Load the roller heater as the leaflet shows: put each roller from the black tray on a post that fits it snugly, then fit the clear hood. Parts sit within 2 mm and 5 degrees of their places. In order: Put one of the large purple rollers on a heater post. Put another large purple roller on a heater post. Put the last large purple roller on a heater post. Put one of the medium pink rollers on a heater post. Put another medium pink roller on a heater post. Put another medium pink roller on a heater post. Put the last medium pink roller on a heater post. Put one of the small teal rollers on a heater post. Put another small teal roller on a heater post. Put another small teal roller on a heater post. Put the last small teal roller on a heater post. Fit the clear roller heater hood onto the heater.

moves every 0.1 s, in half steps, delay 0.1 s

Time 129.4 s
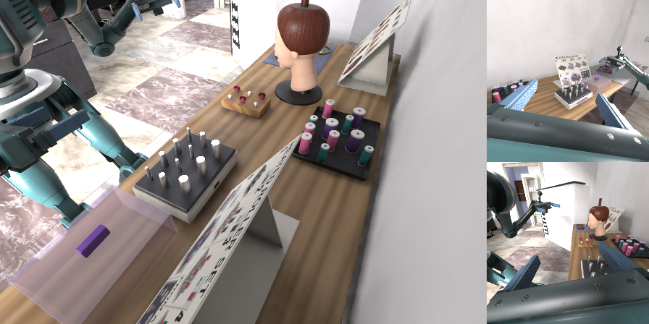C547 R416572352540509591590479463110e331603321 L438561466539506408409518462110e357604513

hold
B501502496
B504507486
B508513471
B512520457
B515525446
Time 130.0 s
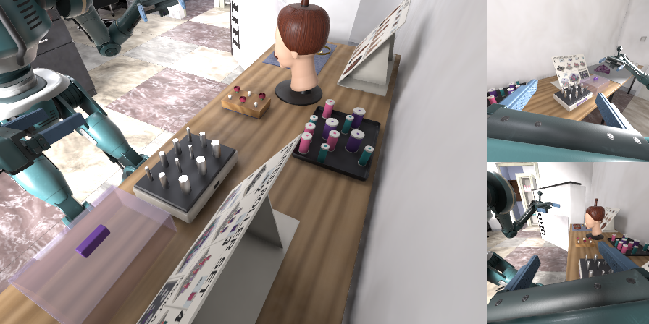C547 R415572349545509589588479457110e329603323 L444561462534506406407518468110e364604514

B518529438
B520531431
B521533428
B521532430
B520531433
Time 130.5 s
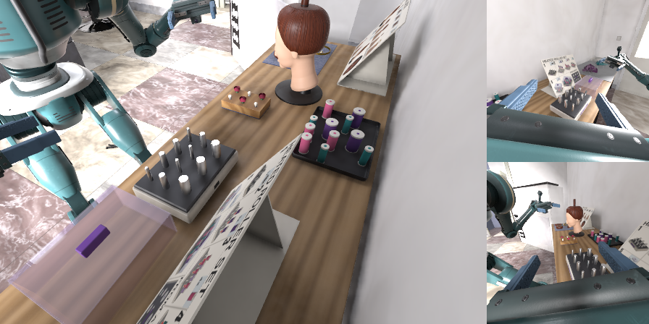C547 R412572340566509575575479437110e322603335 L468561442510506401402518492110e401604512

B518528438
B514524447
B511518458
B508512472
B504506486
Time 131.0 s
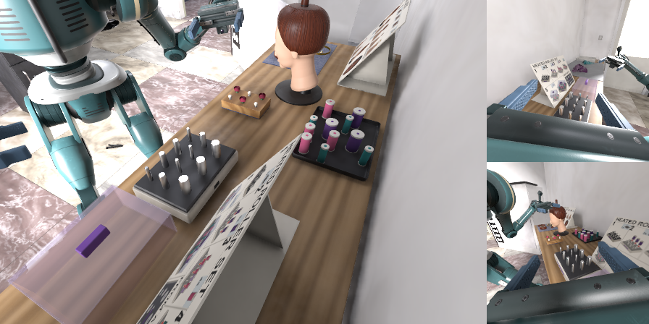C547 R407572333579509560561479423110e318603347 L482561422489506401402518512110e434604503

hold
hold
hold
hold
hold
R500502500 L500502500
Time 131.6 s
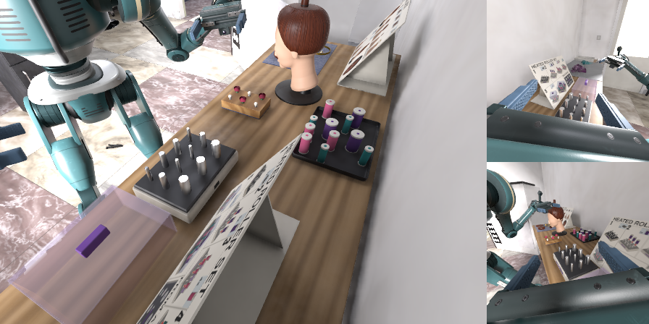C547 R407572333580509559560479423110e318603349 L483561421488506401403518513110e437604502

R500514500e500514500 L500514500e500514500
R500530500e500530500 L500530500e500530500
R500542500e500542500 L500542500e500542500
R500546500e499544502 L500546500e498544499
R500542500e500542500 L500542500e500542500
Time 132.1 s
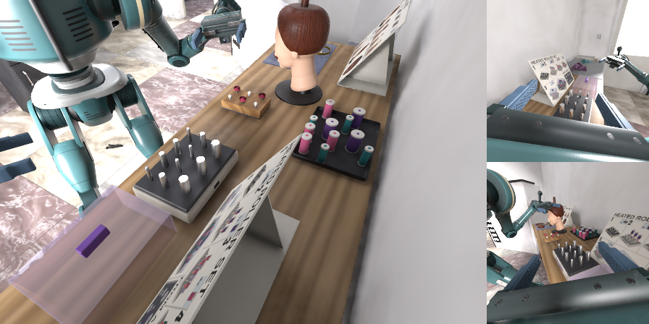C547 R407579333580509559560479423110e318609349 L483568421488506401403518513110e436609502

R500530500e501536498 L500530500e506534501
R500514500 L500514500
hold
hold
hold
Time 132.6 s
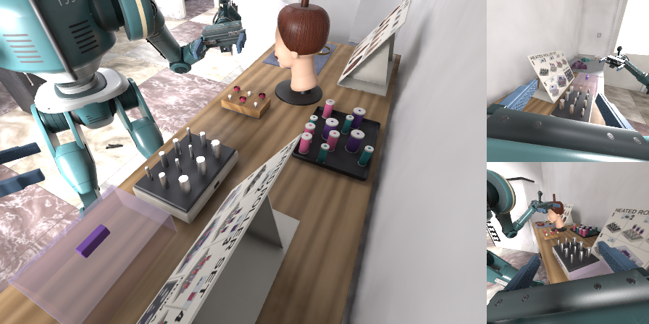C547 R407584333580509559560479423110e318616349 L483573421488506401403518513110e437616502

hold
E502500
E519497
E548492
E579486
E599483
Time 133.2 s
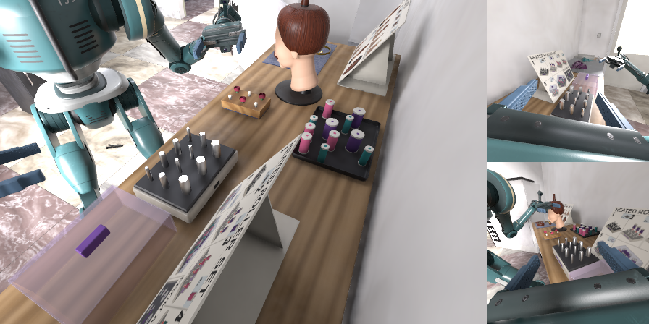C547 R407585333580509559560479423110e318616349 L483573421488506401403518513110e437616502

E598483
E576487
hold
hold
hold
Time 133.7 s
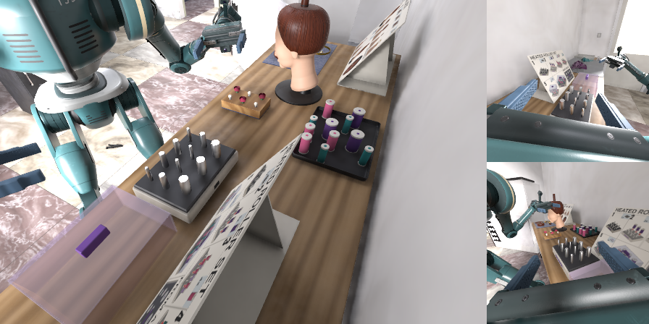C547 R407585333580509559560479423110e318616349 L483573421488506401403518513110e437616502

hold
hold
hold
hold
L519490496502494503460
L541480491506486506460
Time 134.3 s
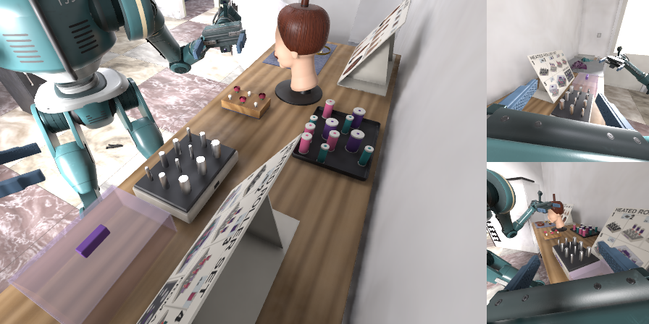C547 R407585333580509559560479423110e318616349 L484573421489507401402518512110e437616502

L561478486508476509460
L573478486509470511460
L575484487510468513460
L573492486510466513466
L569500488510466513500
